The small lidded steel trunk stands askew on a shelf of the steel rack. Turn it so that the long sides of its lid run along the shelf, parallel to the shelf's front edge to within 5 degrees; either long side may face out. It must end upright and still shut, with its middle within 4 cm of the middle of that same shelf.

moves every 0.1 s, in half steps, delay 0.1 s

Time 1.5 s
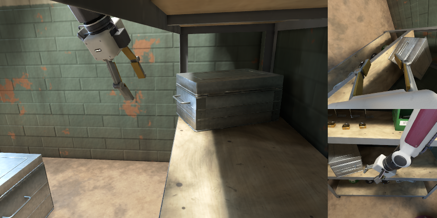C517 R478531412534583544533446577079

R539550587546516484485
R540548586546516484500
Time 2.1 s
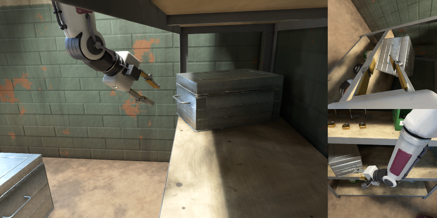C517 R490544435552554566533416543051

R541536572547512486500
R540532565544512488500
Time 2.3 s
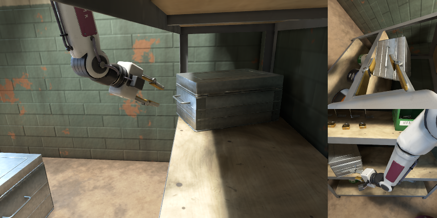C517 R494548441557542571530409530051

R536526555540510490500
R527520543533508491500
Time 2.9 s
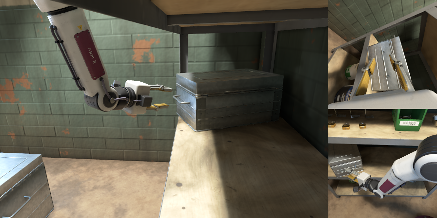C517 R500552450563522574526404507051

hold
R508502509500500500496
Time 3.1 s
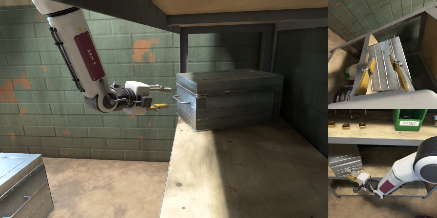C517 R500552450564522574525403507051

R518506519500500500486
R529510533
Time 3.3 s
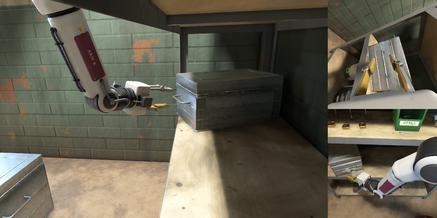C517 R501552452564521574525403506051

R537514542500500500482
R534512542
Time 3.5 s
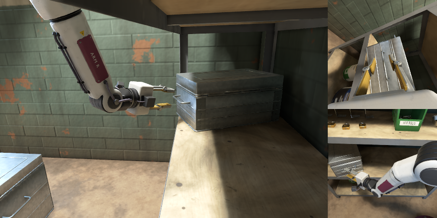C517 R503553454564521574525403506037

R530510535
R521508525
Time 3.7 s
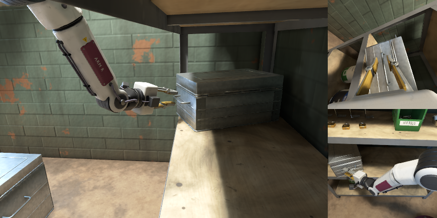C517 R506554458564521574525403506033

R515506516
R508504509
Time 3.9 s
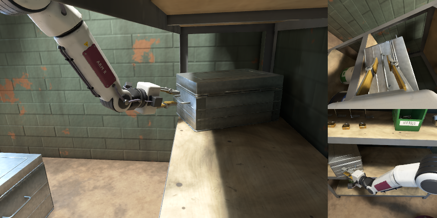C517 R508555460564521574525403506033

R504500504500500500497
hold
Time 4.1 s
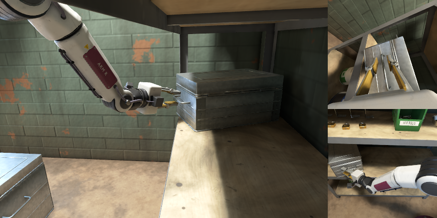C517 R509555460564521574525403506033

R500500500500500500468
hold
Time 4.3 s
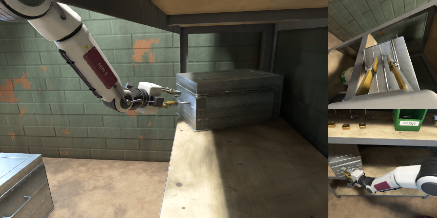C517 R509555460564521574525403506019

hold
hold
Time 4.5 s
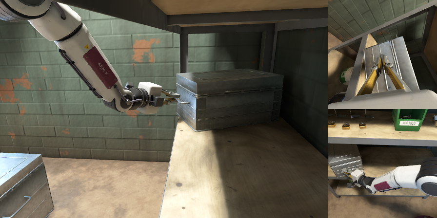C517 R509555460564521574525403506006

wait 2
R495502491500504497500
R488502481497508494500
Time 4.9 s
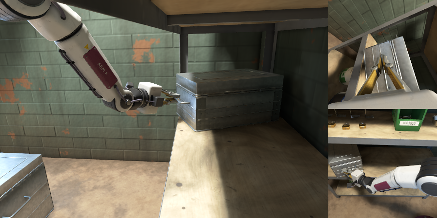C517 R509555460564521574525403506006

R477502464499514490500
R470502451497520489500
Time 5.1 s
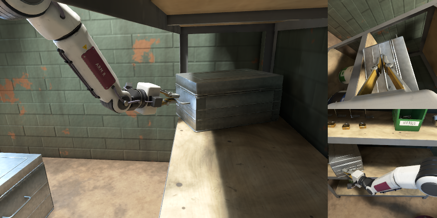C517 R507555458567520572522403506006

R465502434497530486500
R464502421496538484500
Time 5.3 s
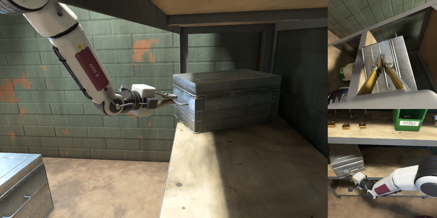C517 R505555455570518569519402506006

R461502416496544484500
R464502413495546486500
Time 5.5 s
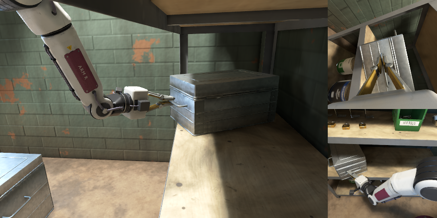C517 R502555448578515561515401505006

R468504417496546490500
R474504420497546491500
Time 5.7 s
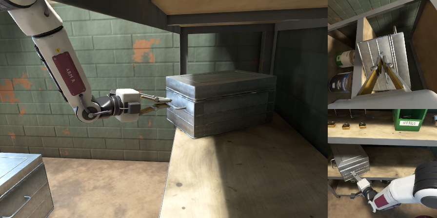C517 R498555440587512547511401505007

R476504420499546493500
R478504416499548493500
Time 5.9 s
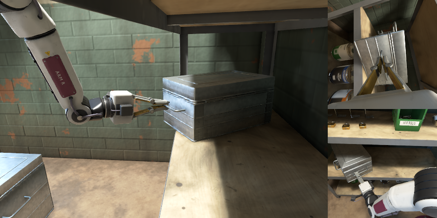C517 R497555435592510539509401504007

R481502410497548494500
R485502406499548493500
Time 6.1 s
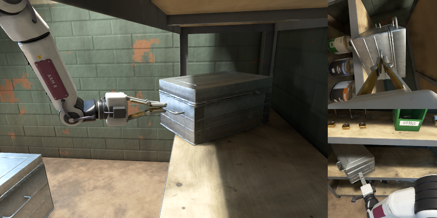C517 R495555427597508523507400504006

R491502404499548493500
R497502404500546494500
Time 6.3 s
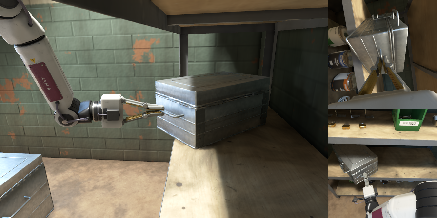C517 R494555419599506510505400504006

R504502394500546494500
R511502387500544494500
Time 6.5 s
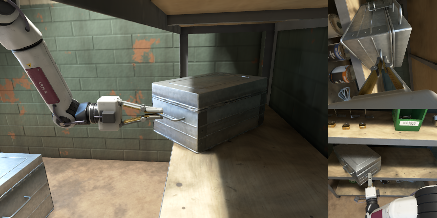C517 R494555411600504497504400503006

R518502389500540494500
R521502403502532496500
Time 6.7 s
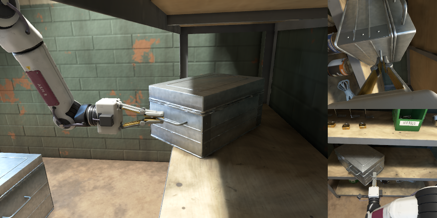C517 R495555401599502485503400503006

R519502424501522499500
R515502444501514499500
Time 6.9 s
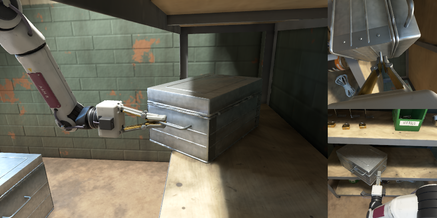C517 R496555394597501477502400502006

R511502465
hold
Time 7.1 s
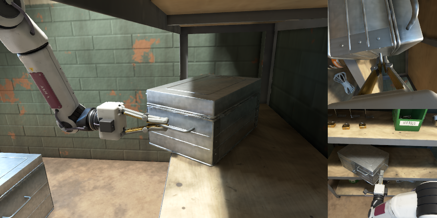C517 R497555390597501475501400502006

hold
hold
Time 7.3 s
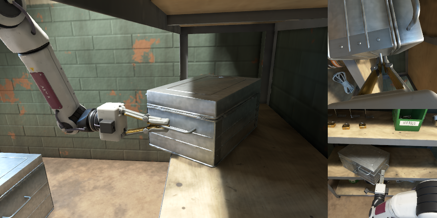C517 R497555390597501475501400502006

R510502490500500500500
R522502482500496500500
R540502473500490500500
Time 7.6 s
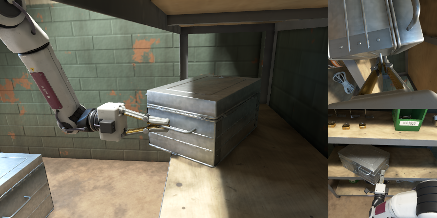C517 R498555389597501475501400502006

R556502466501486501500
R573502455503482500500
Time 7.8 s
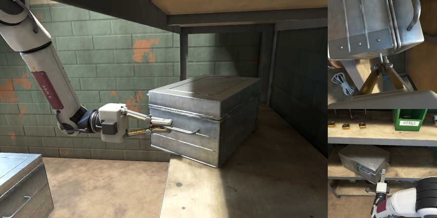C517 R501555387598501479501400502006

R588502447503478500500
R597502443501474499500
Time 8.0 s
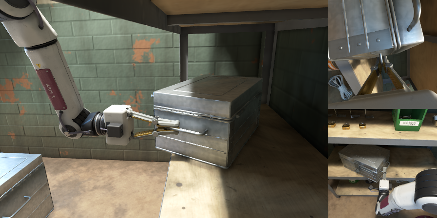C517 R505555385598501482501400501006

R600502443501474501500
R599502441501474501500
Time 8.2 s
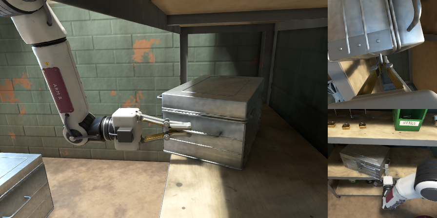C517 R515555379600500493500400501006

R598502440501474501500
R595502437503476500500
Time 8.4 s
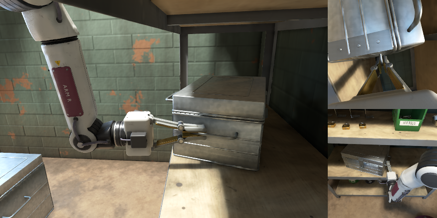C517 R522555375600500498500400501006

R591502433503476500500
R582502421501478501500
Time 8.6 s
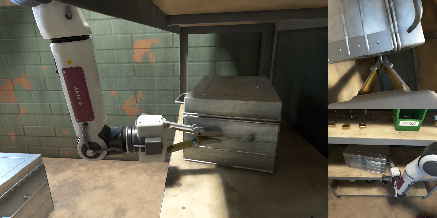C517 R530555370600500507500400500006

R570502408501480501500
R550502396500486500500
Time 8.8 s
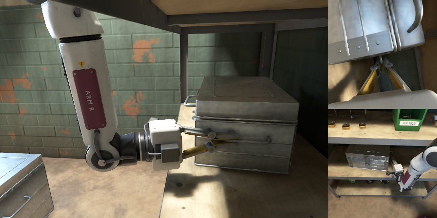C517 R538555362599500516500400500006

R529502392500492500500
R507502394
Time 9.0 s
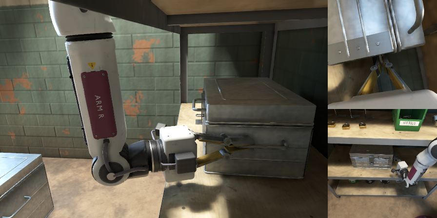C517 R542555356598500519500400500006

R491502404501502501500
R483502419501506501500
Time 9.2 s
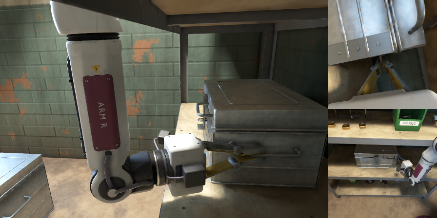C517 R543555345598500521500400500006

R480502433501508501500
R483502450500508500500
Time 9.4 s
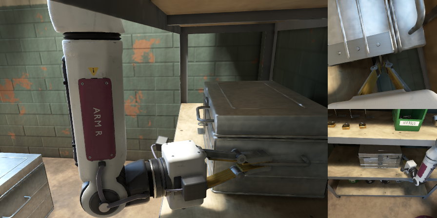C517 R542555340598500520500400499006

R485502461
R491502476500504500500
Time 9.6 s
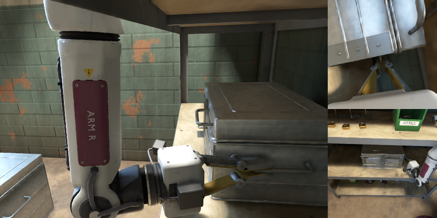C517 R540555335598499518500400499006

hold
hold
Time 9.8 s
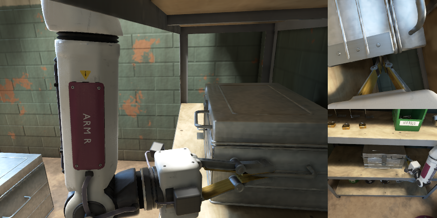C517 R539555333598499517499400499006

hold
R500500500500500500500
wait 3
R500500500500500500515
hold
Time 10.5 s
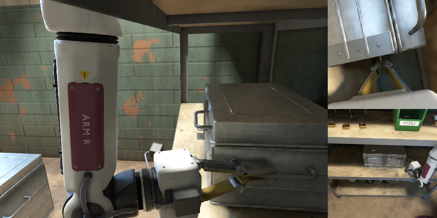C517 R539555333598499517499400499006

hold
hold
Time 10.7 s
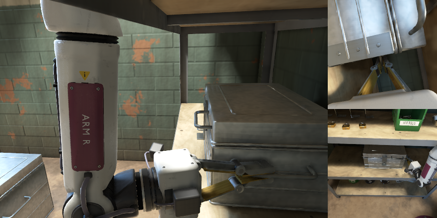C517 R539555333598499517499400499010

hold
hold
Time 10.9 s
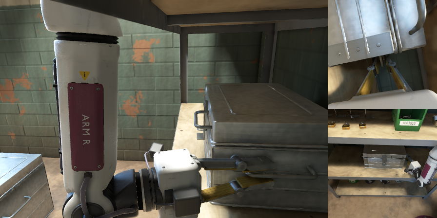C517 R539555333598499517499400499021

R494500500500500500511
R479500495500502503500
